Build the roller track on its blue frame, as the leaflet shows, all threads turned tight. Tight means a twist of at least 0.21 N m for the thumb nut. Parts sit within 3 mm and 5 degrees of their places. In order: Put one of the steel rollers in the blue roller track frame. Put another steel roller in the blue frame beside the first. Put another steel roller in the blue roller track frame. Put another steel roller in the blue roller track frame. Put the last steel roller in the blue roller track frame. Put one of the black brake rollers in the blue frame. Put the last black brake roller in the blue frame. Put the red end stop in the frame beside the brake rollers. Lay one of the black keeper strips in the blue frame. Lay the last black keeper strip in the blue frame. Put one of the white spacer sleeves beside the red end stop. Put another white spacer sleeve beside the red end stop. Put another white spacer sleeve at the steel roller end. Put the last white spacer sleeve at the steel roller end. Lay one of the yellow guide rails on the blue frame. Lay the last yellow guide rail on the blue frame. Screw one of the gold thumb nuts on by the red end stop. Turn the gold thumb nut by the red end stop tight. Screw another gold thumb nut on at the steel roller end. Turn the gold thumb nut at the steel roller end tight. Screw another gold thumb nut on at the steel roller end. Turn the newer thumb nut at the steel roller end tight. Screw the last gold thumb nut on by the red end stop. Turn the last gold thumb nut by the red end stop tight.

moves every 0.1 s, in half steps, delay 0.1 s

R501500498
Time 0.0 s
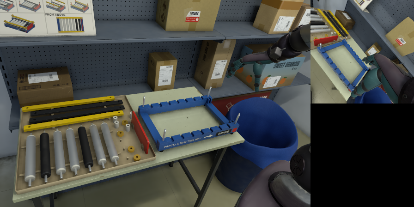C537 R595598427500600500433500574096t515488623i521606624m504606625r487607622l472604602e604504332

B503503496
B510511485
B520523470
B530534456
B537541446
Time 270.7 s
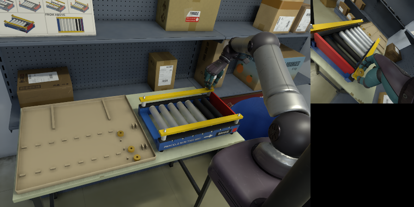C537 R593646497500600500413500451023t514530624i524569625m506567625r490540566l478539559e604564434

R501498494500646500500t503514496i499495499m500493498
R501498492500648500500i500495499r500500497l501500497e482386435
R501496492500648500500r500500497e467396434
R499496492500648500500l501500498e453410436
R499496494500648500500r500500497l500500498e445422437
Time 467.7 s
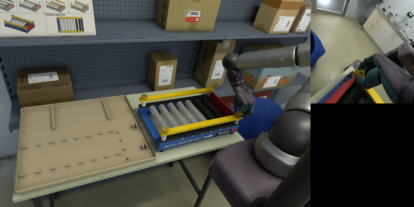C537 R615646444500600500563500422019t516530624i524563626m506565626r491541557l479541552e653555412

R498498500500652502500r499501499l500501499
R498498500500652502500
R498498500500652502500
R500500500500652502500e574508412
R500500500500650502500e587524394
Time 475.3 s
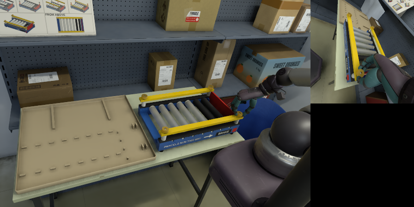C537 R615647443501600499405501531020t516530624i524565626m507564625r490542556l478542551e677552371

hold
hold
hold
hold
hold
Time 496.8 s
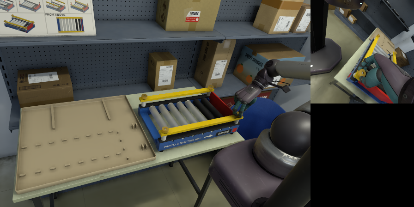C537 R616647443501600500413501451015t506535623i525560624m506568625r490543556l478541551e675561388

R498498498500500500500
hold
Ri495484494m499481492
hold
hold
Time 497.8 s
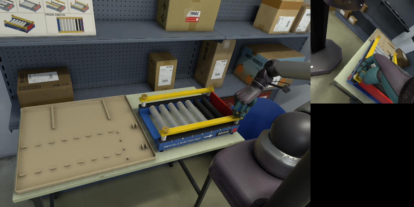C537 R616647441501600500413501450001t526550618i524562625m505569625r490543556l478541551e675560388

R502498510t485464505i500507500m501504500r501496503l501498505
R504490513502498498500t483461505m501499500r500499505l500499504
R502476510t483465501i499506500m501500500r500499503l500499503
R500452500t499484500i500515501m500510501r500500506l500499505
R499432494t505497501r500499505l501499504
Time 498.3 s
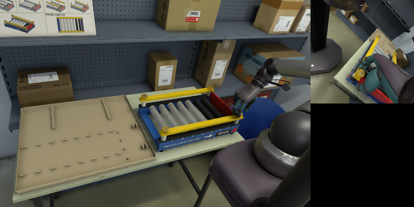C537 R616645443502600500414502449051t508507623i524572625m506574625r490541560l478540555e674560388

R497414481t507504501l501500504e505476466
R495404465t504505501r500500502e512476449
R494408446t502503500
R494420434r500500501
R493440438
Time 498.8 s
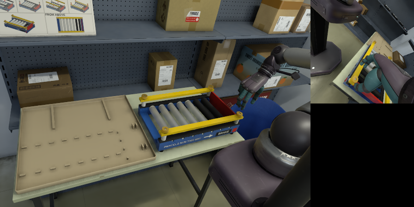C537 R616629438502600501414502449060t515509624i524584626m506584626r490540565l479539560e675554381

R493458450
R497476469
R496488483
hold
R499498496
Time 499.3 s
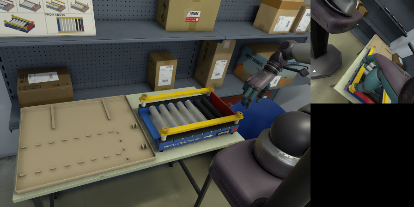C537 R615622431502600501414502449060t515509624i524584626m506584626r490540566l479539560e675549372

hold
hold
hold
hold
hold
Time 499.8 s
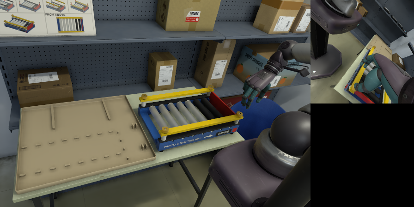C537 R615622430502600501414502449060t515509624i524584626m506584626r490540566l479539560e675549372

hold
hold
hold
hold
hold
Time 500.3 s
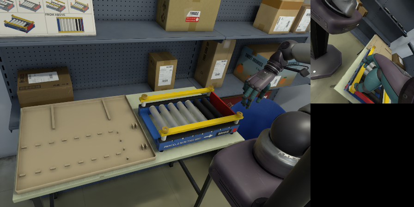C537 R615622430502600501414502449060t515509624i524584626m506584626r490540566l479539560e675549372

done
